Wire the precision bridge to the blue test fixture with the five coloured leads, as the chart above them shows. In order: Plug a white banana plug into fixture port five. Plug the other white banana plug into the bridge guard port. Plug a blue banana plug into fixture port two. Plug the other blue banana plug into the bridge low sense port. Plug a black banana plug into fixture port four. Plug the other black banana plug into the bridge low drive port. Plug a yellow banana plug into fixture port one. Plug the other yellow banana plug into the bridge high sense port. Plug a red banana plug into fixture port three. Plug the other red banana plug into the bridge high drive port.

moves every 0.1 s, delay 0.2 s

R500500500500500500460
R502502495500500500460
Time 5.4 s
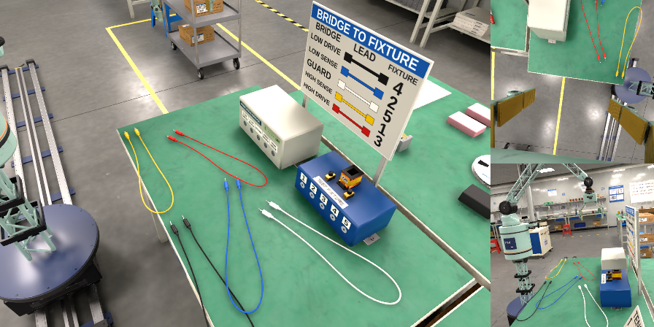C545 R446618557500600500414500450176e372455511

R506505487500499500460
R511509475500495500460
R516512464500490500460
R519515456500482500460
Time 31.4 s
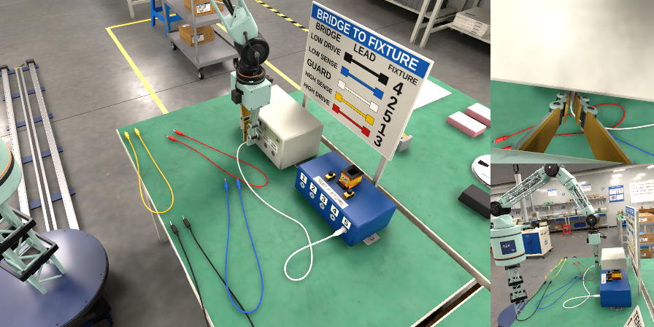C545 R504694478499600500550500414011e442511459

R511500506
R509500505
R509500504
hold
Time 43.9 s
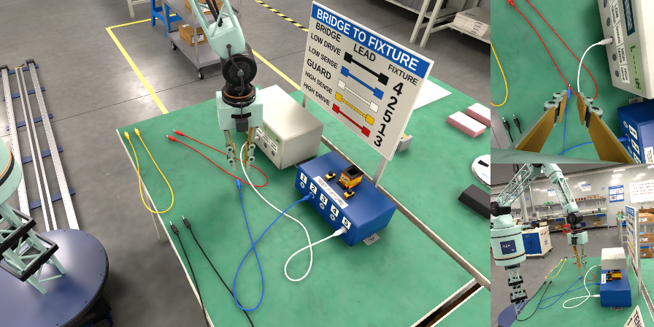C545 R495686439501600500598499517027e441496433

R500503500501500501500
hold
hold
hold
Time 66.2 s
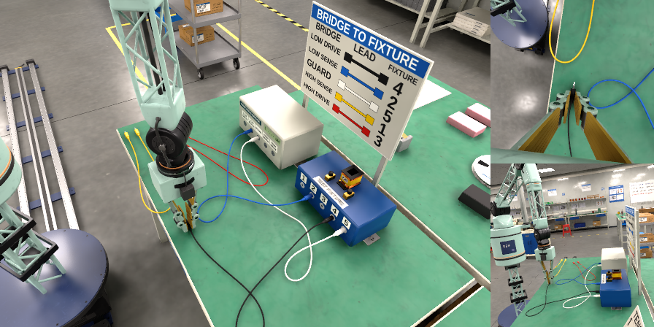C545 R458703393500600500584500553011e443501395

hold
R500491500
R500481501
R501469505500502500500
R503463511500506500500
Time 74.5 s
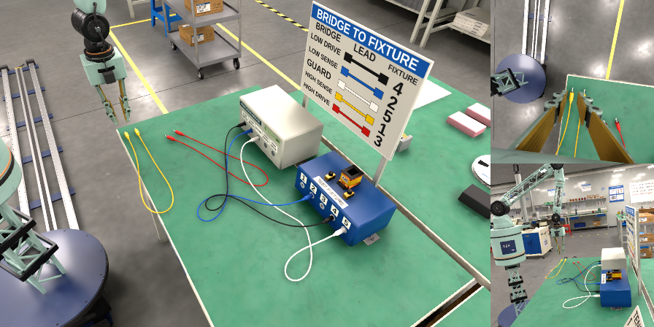C545 R385688500501600499586500550027e398487513

R502505497
R504512494
R506521489
R507526487
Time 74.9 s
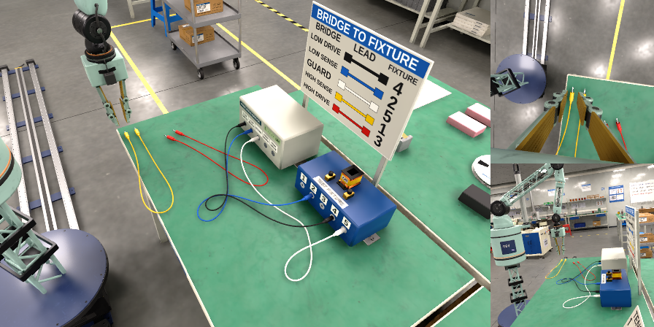C545 R386690499500600499587500550027e400489513

R505527489
R503523493
R501516497
R501509499
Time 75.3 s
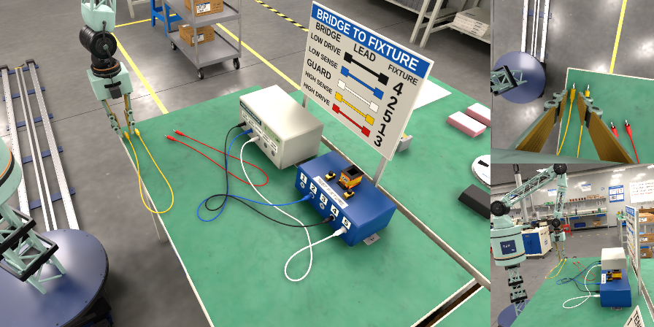C545 R388701494499600500587501550027e409501512

hold
hold
hold
R500500500500500500472
hold
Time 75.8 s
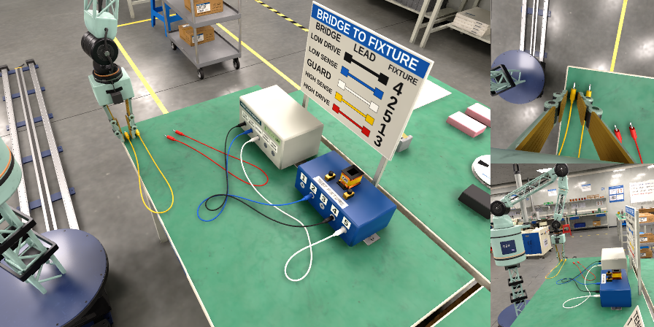C545 R388703494500600500587500550027e410504513

hold
hold
hold
hold
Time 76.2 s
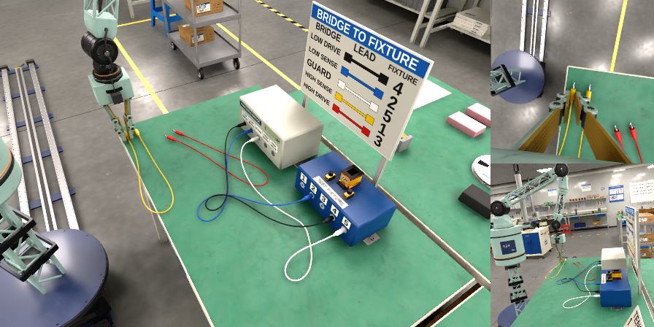C545 R388703494500600500587500550011e410504513

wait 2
R500491500
R500481500
R504468500500501500500
R511463500500502500500
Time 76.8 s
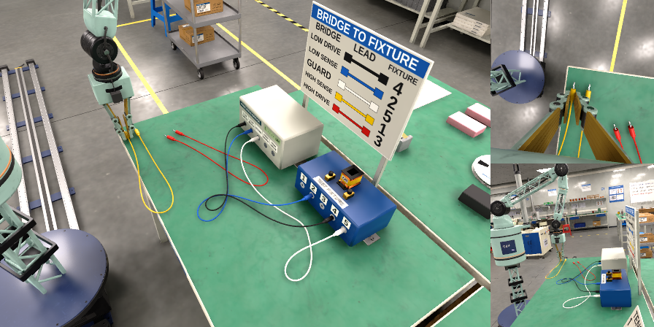C545 R388699494500600500587500550011e408500511

R526466500500505501500
R541475500500509501500
R552487499499513501500
R555494500500515500500
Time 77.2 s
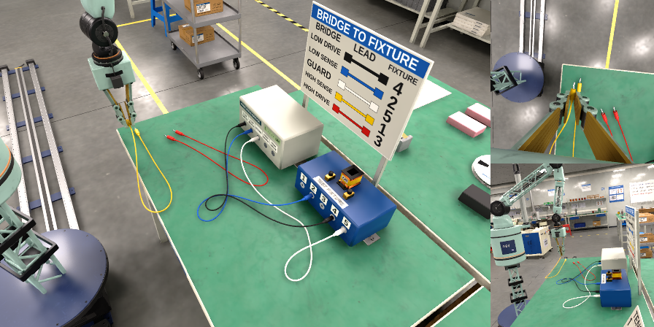C545 R398686494500600500590500544011e407484500

R555498500500515499500
R556499501500515498500
R555499502500516498500
R555499502501516499500
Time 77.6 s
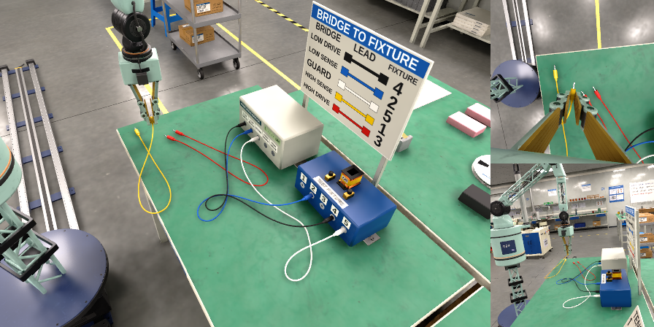C545 R421684494499600499597501523011e413482489

R556500497501516498500
R556500492501515498500
R554500486500515498500
R552500480500516498500
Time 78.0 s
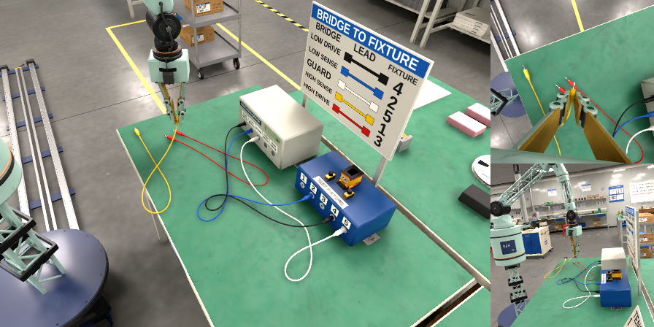C545 R444684493498600500600502500011e420485480

R548500473500516498500
R545501467500516498500
R541502462499515498500
R538502459499515498500
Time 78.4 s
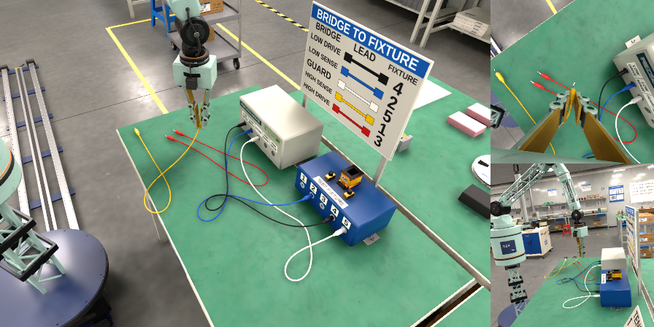C545 R465683483498600501597502477011e428488467

R536501458499516498500
R535501457499516498500
R535502457499515499500
R535502457499515499500
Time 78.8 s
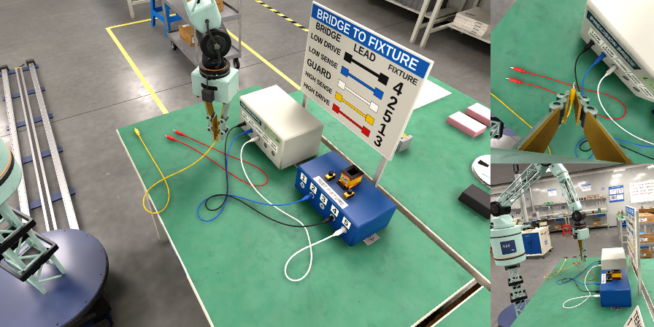C545 R481684466499600501590501456011e435492453

R536502457499516499500
R536502458499516498500
R536502458499515498500
R535502457499515498500
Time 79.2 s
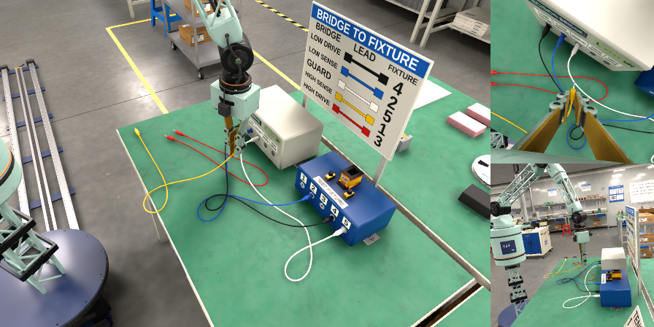C545 R496685448498600501577502437011e441497438

R536501457499516499500
R536501457499516499500
R536503458499514499500
R537504460499511498500
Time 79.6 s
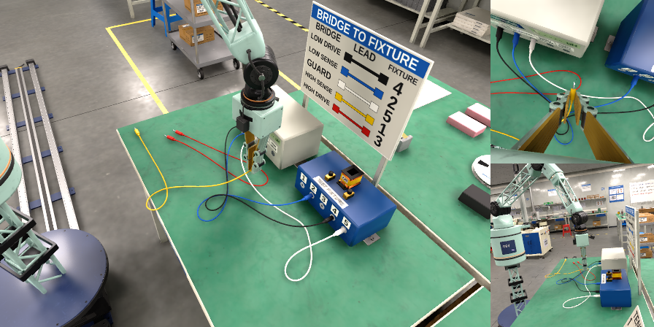C545 R511685431498600501561502421011e445504425

R539508468499508498500
R539513479499505498500
R533517493
R524517504
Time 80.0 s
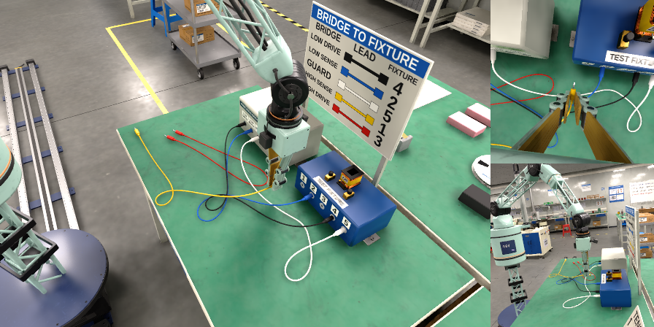C545 R527688417497600501550503414011e450516416

R514512507
R508507506
hold
R501501502500500499500
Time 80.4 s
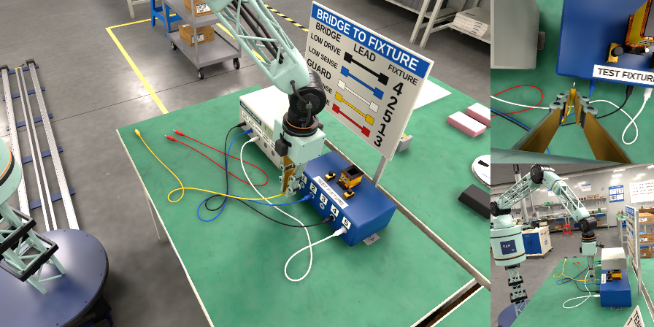C545 R534693418499600500550501413011e453524417

hold
hold
hold
R503500503
R506500504
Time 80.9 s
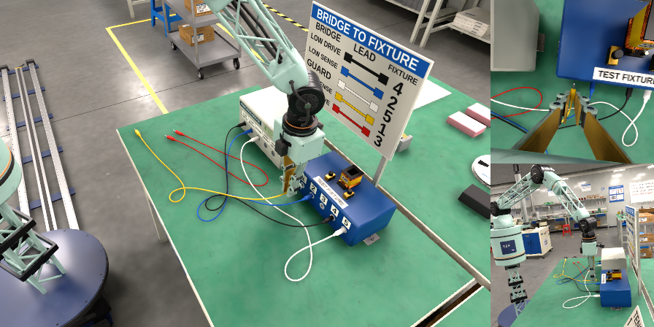C545 R534693419500600500550500413011e453524417

R507500505
R506500504
R507500504
R509500505500500499500
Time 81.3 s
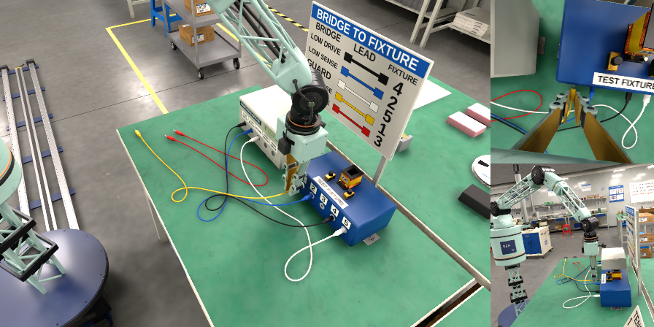C545 R537693421499600500550500413011e453526419

R510500506
R511500507
R509500505
R508500504
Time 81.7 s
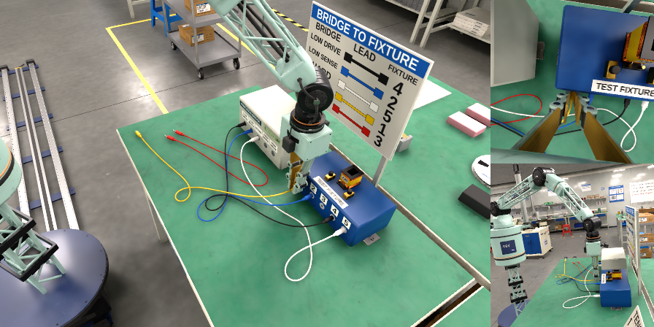C545 R540693422499600500550500413011e454529420

R506500503
hold
R503500502
R501500500
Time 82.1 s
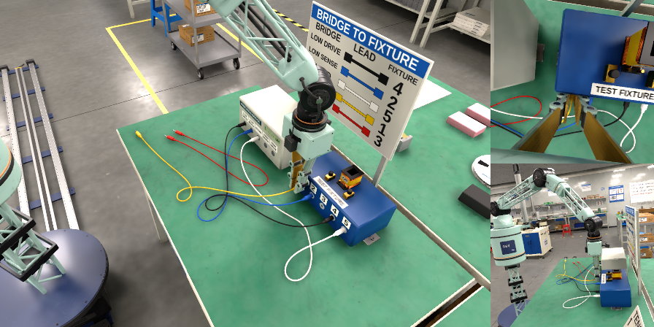C545 R541693423499600500550500413011e454530420

R499500500
R498500499
hold
hold
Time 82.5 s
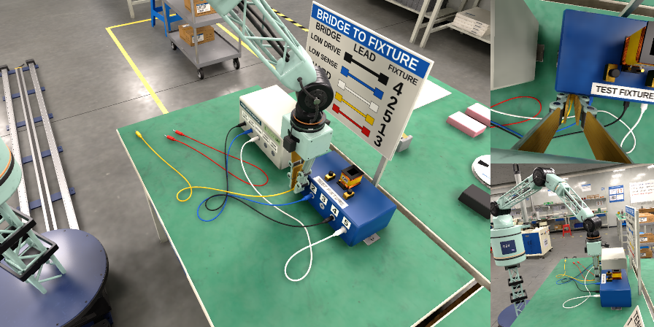C545 R540693423501600500550499413011e454528420

R498500500500500501516
hold
hold
hold
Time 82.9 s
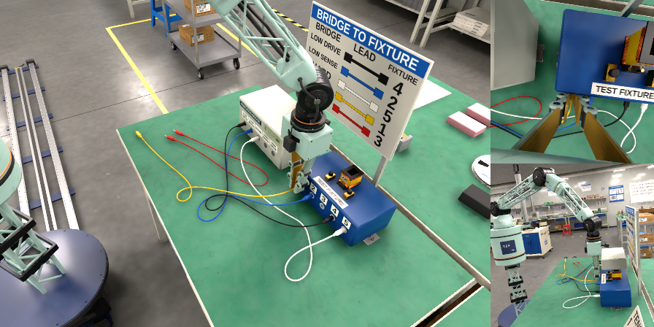C545 R540694423500600500550500413022e454528420

hold
hold
R500495500
R499486499
R492478501
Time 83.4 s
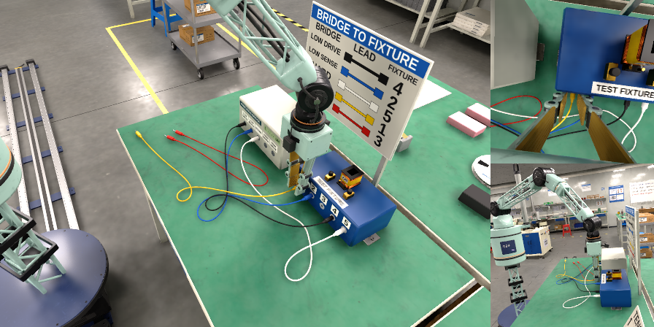C545 R540693422500600500550500413027e454528420

R481475506
R469480515500498500500
R460488522500495501500
R453495527500491501500
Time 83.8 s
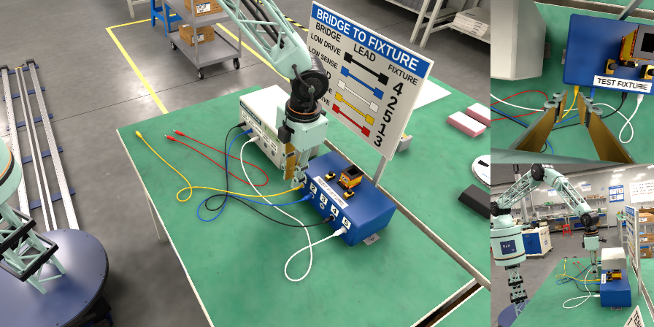C545 R533684425501600500551500414027e450515421

R451499529500486502500
R450499529500483502500
R451500528500481502500
R451500528500480503500
